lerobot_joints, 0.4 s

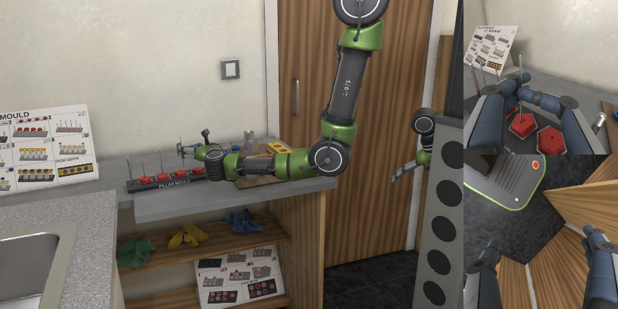R joints -37 -42 129 -4 -109 -2, 179 -159 824, 26 16 -95, 72 62 30, 126, tips 0 -75 146, 12 74 147, -12 74 147. L joints 42 3 82 94 -60 -7, 609 502 982, 93 37 1, 37 -93 0, 0, tips 0 -22 124, 12 -24 149, -12 -23 148. Torso joints 678. Base. Camera -605 881 1384, 86 -39 -33, -43 -90 -6
{"right_j1.pos": -37.2, "right_j2.pos": -42.4, "right_j3.pos": 128.9, "right_j4.pos": -3.6, "right_j5.pos": -108.5, "right_j6.pos": -2.5, "right_grip.pos": 100, "right_thumb_x.pos": 0.0, "right_thumb_y.pos": -74.9, "right_thumb_z.pos": 145.6, "right_index_x.pos": 11.5, "right_index_y.pos": 73.7, "right_index_z.pos": 146.7, "right_middle_x.pos": -11.5, "right_middle_y.pos": 73.7, "right_middle_z.pos": 146.7, "left_j1.pos": 41.9, "left_j2.pos": 3.2, "left_j3.pos": 81.8, "left_j4.pos": 93.7, "left_j5.pos": -60.4, "left_j6.pos": -6.6, "left_grip.pos": 0, "left_thumb_x.pos": 0.0, "left_thumb_y.pos": -22.3, "left_thumb_z.pos": 123.5, "left_index_x.pos": 11.5, "left_index_y.pos": -24.1, "left_index_z.pos": 148.7, "left_middle_x.pos": -11.5, "left_middle_y.pos": -23.2, "left_middle_z.pos": 148.5, "t1.pos": 677.5, "forward.pos": 0.0, "left.pos": 0.0, "turn_left.pos": 0.0}

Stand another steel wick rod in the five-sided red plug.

{"right_j1.pos": -37.2, "right_j2.pos": -42.4, "right_j3.pos": 128.9, "right_j4.pos": -3.6, "right_j5.pos": -108.5, "right_j6.pos": -2.5, "right_grip.pos": 100, "right_thumb_x.pos": 0.0, "right_thumb_y.pos": -74.8, "right_thumb_z.pos": 145.6, "right_index_x.pos": 11.5, "right_index_y.pos": 73.6, "right_index_z.pos": 146.8, "right_middle_x.pos": -11.5, "right_middle_y.pos": 73.6, "right_middle_z.pos": 146.8, "left_j1.pos": 40.7, "left_j2.pos": 6.2, "left_j3.pos": 75.6, "left_j4.pos": 95.7, "left_j5.pos": -59.5, "left_j6.pos": -10.3, "left_grip.pos": 0, "left_thumb_x.pos": 0.0, "left_thumb_y.pos": -24.1, "left_thumb_z.pos": 122.5, "left_index_x.pos": 11.5, "left_index_y.pos": -18.6, "left_index_z.pos": 147.5, "left_middle_x.pos": -11.5, "left_middle_y.pos": -17.8, "left_middle_z.pos": 147.3, "t1.pos": 677.5, "forward.pos": 0.0, "left.pos": -0.1, "turn_left.pos": 0.0}
